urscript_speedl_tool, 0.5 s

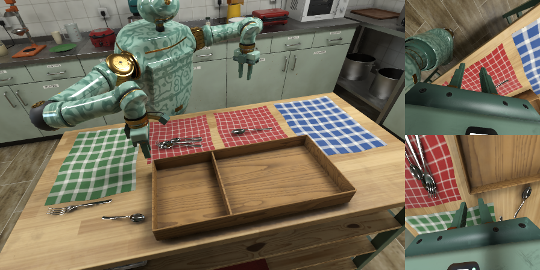R -218 494 529, 0 100 1, 18 1 -98, 27. L 179 446 978, -1 100 0, 77 0 -64, 34. Base. Camera 606, -4 63 77, 100 6 0

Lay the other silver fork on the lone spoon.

speedl(in_tool([-0.167, 0.088, 0.011, -0.01, 0.02, -0.01]), a=5) # right
rq_move(193) # right
speedl(in_tool([0.000, 0.000, 0.000, 0.00, 0.00, 0.00]), a=5) # left
rq_move(175) # left
set_base([0.000, 0.000, 0.000])
